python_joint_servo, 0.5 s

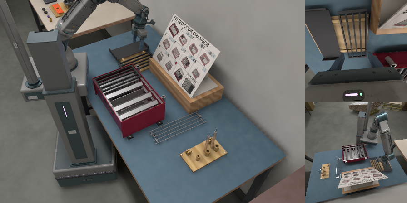R joints 97 38 33 104 -26 56 15, 196 -447 172, -8 15 -98, -91 -41 1, 73. Torso joints 542. Base. Camera -1284 -351 1252, 67 -9 -74, -13 -99 0
arm.servo_j([1.692, 0.669, 0.580, 1.815, -0.446, 0.978, 0.256])
arm.gripper.move(0.073)
torso.move(0.542)
base.move(0.000, 0.000, 0.000)

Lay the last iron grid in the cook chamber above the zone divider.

arm.servo_j([1.669, 0.760, 0.546, 1.829, -0.513, 0.885, 0.302])
